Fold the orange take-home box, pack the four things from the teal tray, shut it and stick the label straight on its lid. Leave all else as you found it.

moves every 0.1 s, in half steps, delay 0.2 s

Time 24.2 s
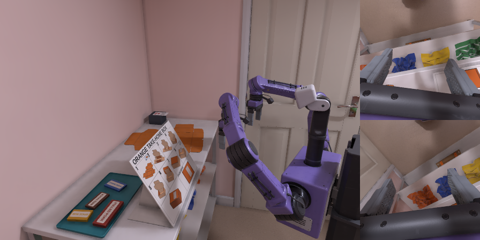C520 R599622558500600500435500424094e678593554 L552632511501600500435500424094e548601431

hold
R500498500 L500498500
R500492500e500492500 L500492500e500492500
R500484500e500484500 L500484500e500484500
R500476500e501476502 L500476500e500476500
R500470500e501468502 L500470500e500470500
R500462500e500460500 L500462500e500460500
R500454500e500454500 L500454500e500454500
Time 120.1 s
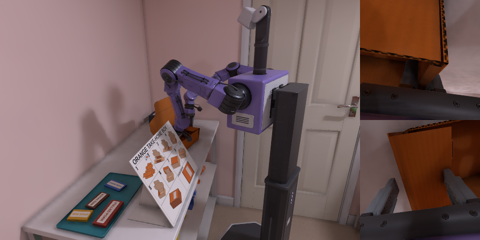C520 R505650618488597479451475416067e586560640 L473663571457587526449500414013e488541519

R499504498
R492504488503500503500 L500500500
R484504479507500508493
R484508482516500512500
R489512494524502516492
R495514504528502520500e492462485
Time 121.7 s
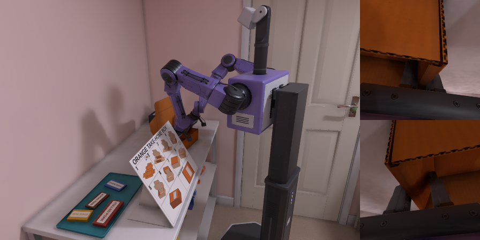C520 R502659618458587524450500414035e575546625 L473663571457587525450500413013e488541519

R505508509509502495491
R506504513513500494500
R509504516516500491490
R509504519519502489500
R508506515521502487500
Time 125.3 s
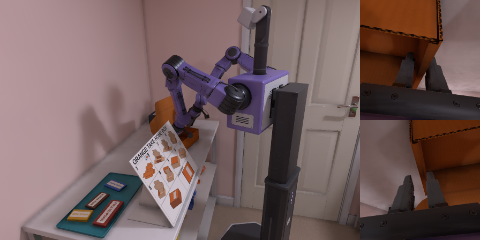C520 R510645619464591522449500414041e581534625 L475656570460588524449500414024e490536518

R618464538483512475500e604478550 L525392480490498485500e563408448
R622470539483512475500e606488545 L524390479489498481500e534436414
R621470538483512475500e609492540 L521392476486500478500e502466387
R619470536482512476500e611496533 L513392473485500473500e484490378
R615470535482512476500e609502524 L505394469483502472540e482504388
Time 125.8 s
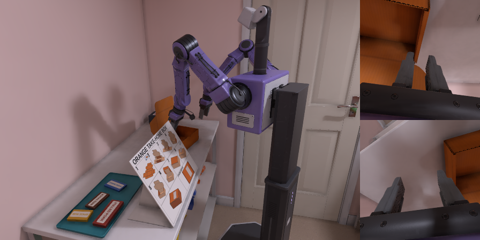C520 R536634627482598512442499419060e604525635 L481631566470594517450500413024e503514507

R607474531483510478500e597504516 L491394468485508473540e484512403
R589478526487508482500e577506509 L477398467485514476540e487516421
R556486515492506488500e546504505 L460404466484520479500e487520440
R524494506 L444414464484522482500e487520458
R506498500499500496500 L441428466487520485500
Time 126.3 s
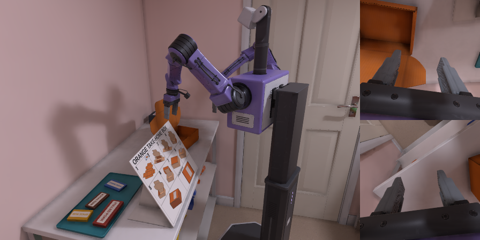C520 R560627635498600501435499424060e629526641 L480606559489599508445500417066e500514482

R499500498 L449442473488516486500
L471464482492510491500
hold
hold
L500500500
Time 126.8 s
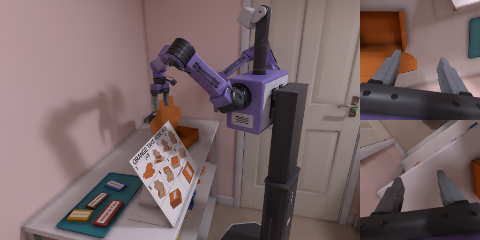C520 R561627635500600500434500424060e631526641 L469592553500600500434500425066e498517476

R500500500
hold
B500500495
B499500485
B497500474
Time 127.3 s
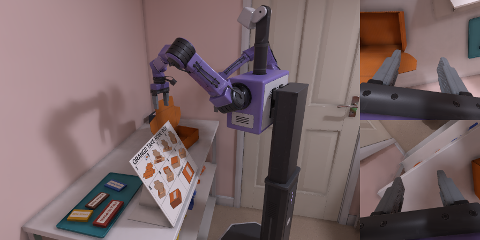C520 R561627635500600500434500424060e631526641 L469592553500600500434500425066e498517476

B496500464
R504500502 L504498502 B496500454
B495500445
R501500501500502500500 L500500503 B494500438
B493500432
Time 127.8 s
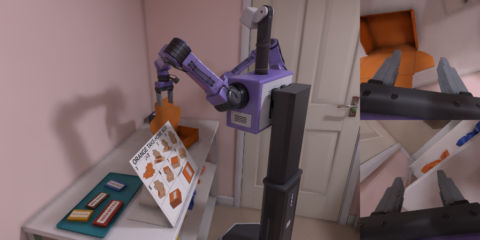C520 R577627638500600500426500433060e644526636 L475592568500600500425500434066e494517486

B493500426
R503500499 L503500499 B493501422
R503500499 B493501419
L502500501 B492501419
B492501419
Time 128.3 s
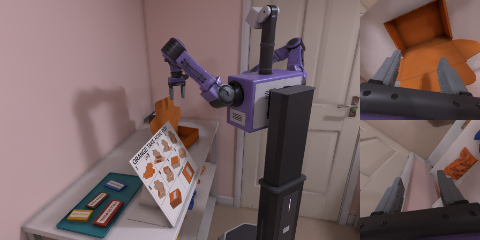C520 R607627638500600500411500453060e674526619 L491592594500600500412500453066e491517513

B492501421
B493501424
B493501429
B494500435
R498500500 L498500500 B495500442
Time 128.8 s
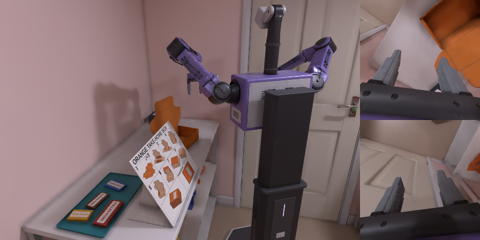C520 R646627627500600500401500484060e701526590 L523592622500600500401500484066e495517543

B495500450
B496500459
L496500498 B497500469
R498500500 B498500479
R496500502 B499500490
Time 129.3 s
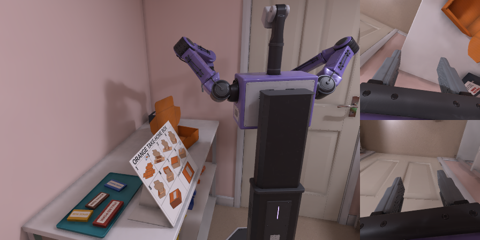C520 R666627615500600500400500503060e715526566 L545592634500600500400500503066e503517562

L496500500 B495500498
B485500500
R498498498500498500500 B471500500
B459500500
R501494486 B448500501
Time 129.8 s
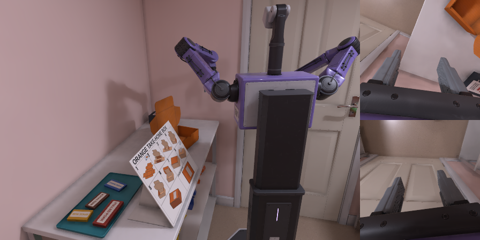C520 R669628610500600499400500506060e716526559 L547593632500600499400500506066e505517563

B441500500
B437500500
B438500500
L500502502 B441500500
B447500500
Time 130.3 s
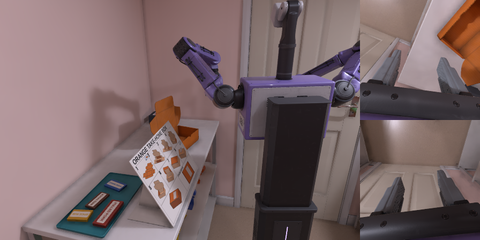C520 R667627579500600500400500505060e715526531 L545592601500600500400500506066e503517535

B456500500
B468500500
B482500500
B495500501
B502500508
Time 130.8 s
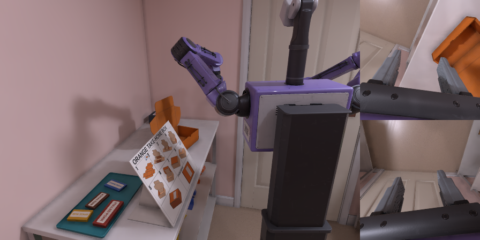C520 R666627555500600500400500505060e713526505 L544592576500600500400500506066e502517509

B506500518
B509500529
R496498498 L496498494 B511500539
B513501548
R496500502 B515501556
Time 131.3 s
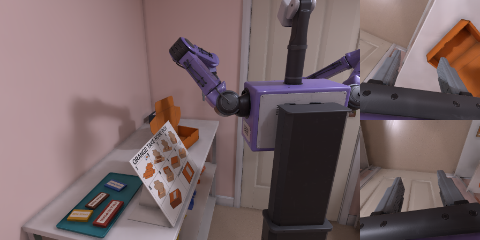C520 R660627562500600500400500499060e711526511 L537592576500600500400500500066e499517505

B518501563
L498502502 B519501569
B521501574
B522502578
B522502581
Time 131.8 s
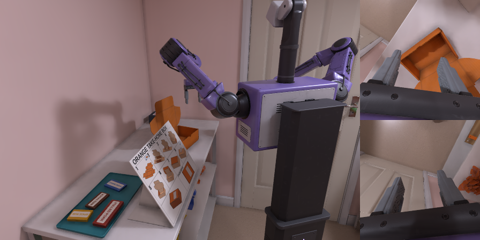C520 R633627581500600500403500476060e696526542 L511592567500600500403500477066e491517490

B522502581
R498500499 B523502580
B522502579
B521502576
B520502571
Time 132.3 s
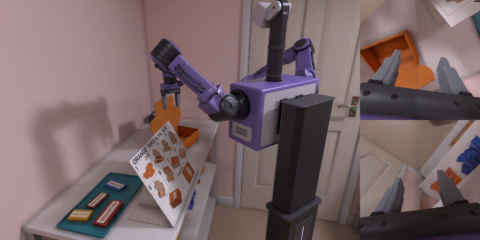C520 R593627596500600500414500448060e665526577 L480592546500600500414500449066e484517467

B519501565
B516501559
B514501552
L503498500 B512501544
R504498499 B510501534
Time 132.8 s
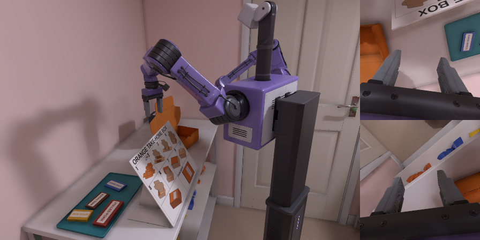C520 R558627599500600500430500429060e631526599 L461592523500600500429500429066e485517446

B507501525
B504501514
R504500502 L503498503
hold
L504498502
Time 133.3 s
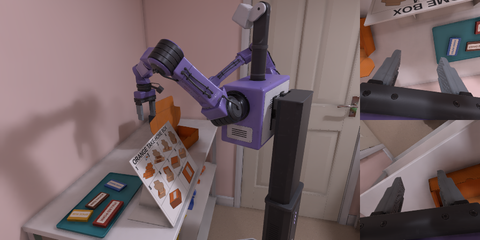C520 R544627598500600500437500422060e614526606 L455592513501600500436500423066e486517437

hold
hold
hold
hold
hold
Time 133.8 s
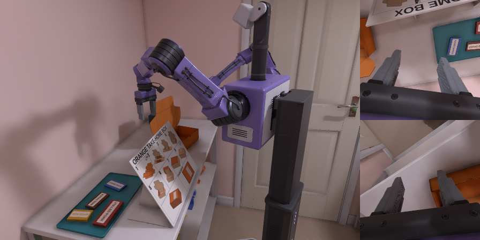C520 R545627598500600500437500422060e614526606 L456592513500600500436500423066e486517438

B500500500
Le516482513
Le536462528
Le553448542
Le559448550
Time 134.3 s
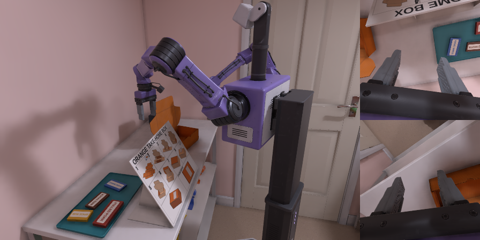C520 R545627598500600500437500422060e614526606 L456592513500600500436500423066e487516438

Le561452556
Le561458559
Le559466560
Le545478546
hold
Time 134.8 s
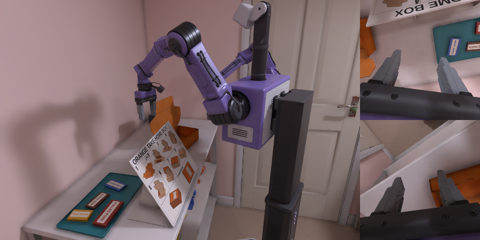C520 R545627598500600500437500422060e614526606 L456592513500600500436500423066e500505450

hold
hold
hold
L481526492503510500500
L460552486504520502500
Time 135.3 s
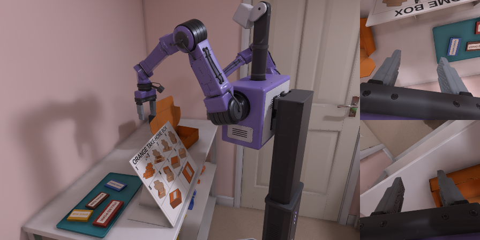C520 R545627598500600500437500422060e614526606 L456592513500600500436500423066e506502456

L439580480507528502500
L427590474508534504500
L424594464510538502500
L428592453511540504500
L435582437511540504500
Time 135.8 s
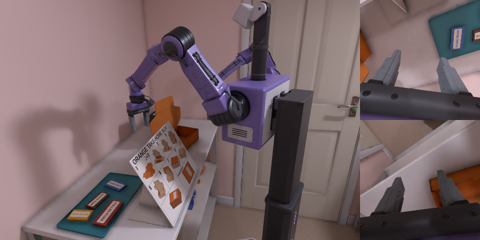C520 R545627598500600500437500422060e614526606 L444607509500600504423502436066e496508454

L444570419509540505500
L451554403509540505500
L460542391509538505500e484552392
L467536385508538504500
L472536384508536504505
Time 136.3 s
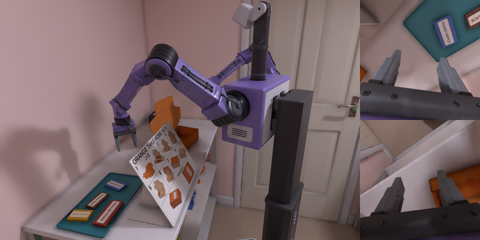C520 R545627598500600500437500422060e614526606 L430624492500599513406505465066e482521440

L474544387508536504500
L478552391508538504497e506562422
L479562396508538504500e504550448
L482568399507538502500e499540470
L484574402507536502500e492538484
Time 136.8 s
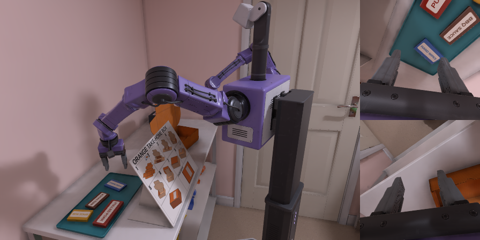C520 R545627598500600500437500422060e614526606 L424634465502598521400503495067e482535416

L486576408507536502500e487544487
L487572418508532504500e486542493
L490560431507526502500e486538499
L494536458504516502500
L499514483
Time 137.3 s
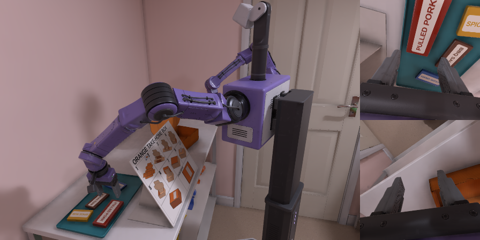C520 R545627598500600500437500422060e614526606 L421651444507596526403501524067e481545411

hold
L500498500498500501500
hold
L499504498
L496524495500498500500
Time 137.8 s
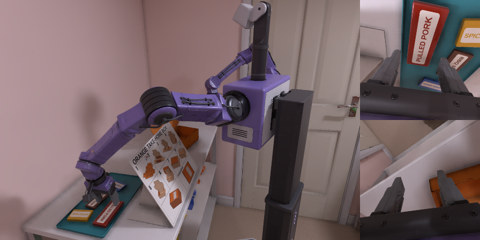C520 R545627598500600500437500422060e614526606 L420654440508596527404500528067e480549411

L495546494
L495552494
L496546495
L497538497
L500532500
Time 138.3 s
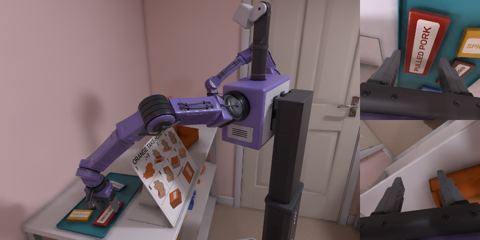C520 R545627598500600500437500422060e614526606 L419661439508596527404500528067e478554410

L500520500
L501510502500498500460
L503508500501498502460
L503508500501500502460
L503508500501500502490
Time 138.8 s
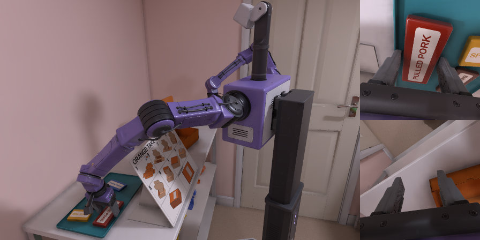C520 R545627598500600500437500422060e614526606 L419666439508596526404501527057e477558411

L503508500501500502490
L502500499501500502490
L502490499
L500468500
L500442500
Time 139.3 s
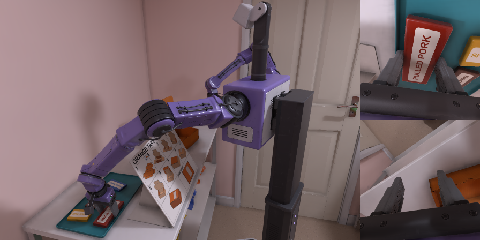C520 R545627598500600500437500422060e614526606 L420666439507596526404500527057e477558411

L501428502
L503428500
L503450500499500498500
L500476500
hold
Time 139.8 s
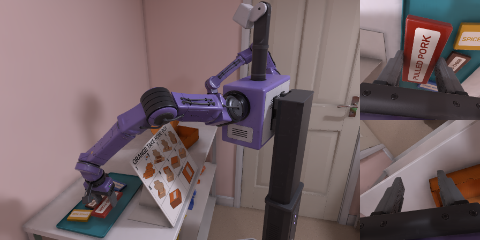C520 R545627598500600500437500422060e614526606 L420653439507596527404499527057e480549410

hold
hold
L505474532500502500500
L512450565500504500500
L515430591500506500500
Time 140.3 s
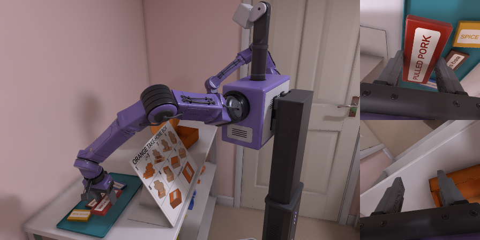C520 R545627598500600500437500422060e614526606 L420651439508596526404500527057e480547410

L519426598500506500500
L523430603500506500500
L525438606502506499500
L529450611502508499500
L531460614502508499500
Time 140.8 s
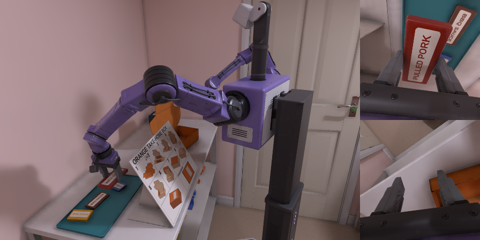C520 R545627598500600500437500422060e614526606 L423636460508596526405500531057e481535418

L535472619500508500500
L539480620500506500500
L542486621503506500500
L541488619503506500500
L542490618503506500500
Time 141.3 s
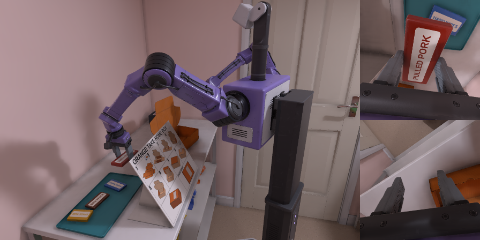C520 R545627598500600500437500422060e614526606 L431629487510596525407500537057e480527431

L542490618500506500500
L542490618500506500500
L545490618500508500500
L550492614503508500500
L556494612503506500500
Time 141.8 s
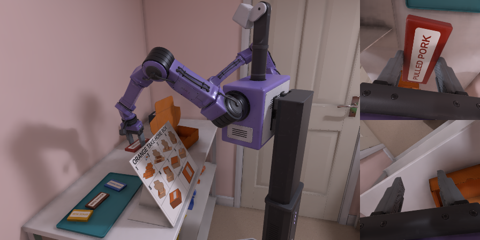C520 R545627598500600500437500422060e614526606 L441627515511596524409500541057e479523449

L563496609503506500500
L571498605501506502500
L575500601500506500500
L578502599500506500500
L577506597502506499500
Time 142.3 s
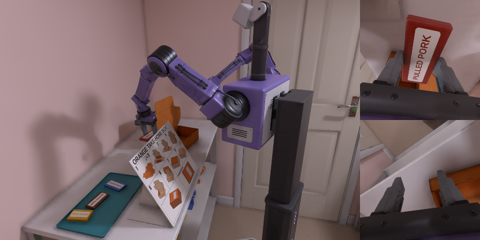C520 R545627598500600500437500422060e614526606 L456626541512596524411500546057e481523467

L576512598503506500500
L571520599
L568526602
L562534604
L559538604
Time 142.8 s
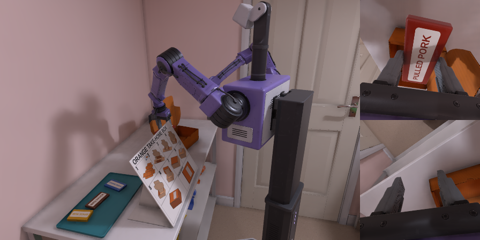C520 R545627598500600500437500422060e614526606 L474629564514596524413500550057e487526485

L555546602
L553552596
L543570578501502502500
L533586559
L517598533
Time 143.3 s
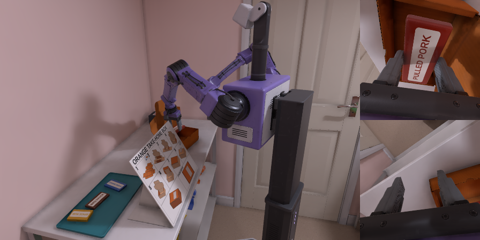C520 R545627598500600500437500422060e614526606 L486638586514596523413501550057e495539505

L504600515
L497586503e494568508
L495568497
L493546498
L496532498
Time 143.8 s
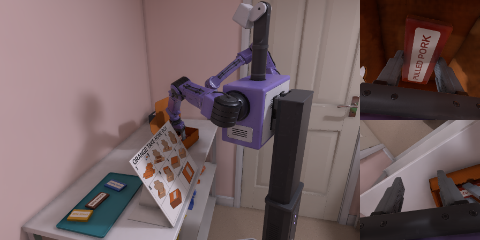C520 R545627598500600500437500422060e614526606 L491661594514596523414501551057e498559514

L497516500
L499508498500500500515
hold
hold
hold
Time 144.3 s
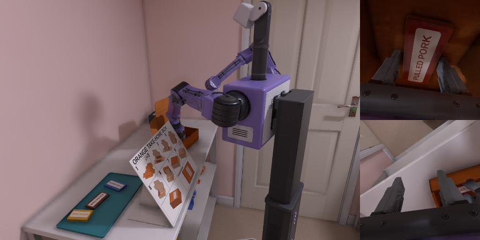C520 R545627598500600500437500422060e614526606 L491667593514596523414501551072e498565514

hold
hold
hold
L498466501
L497432500
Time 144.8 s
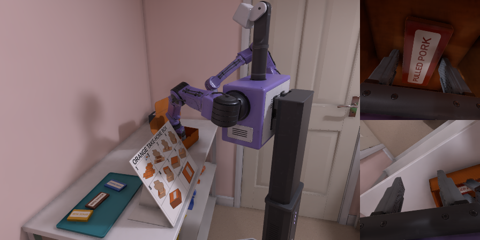C520 R545627598500600500437500422060e614526606 L491667594514596523414500551072e498565514

L497396500
L499384493
L488380476
L474390456500500500500
L457414429
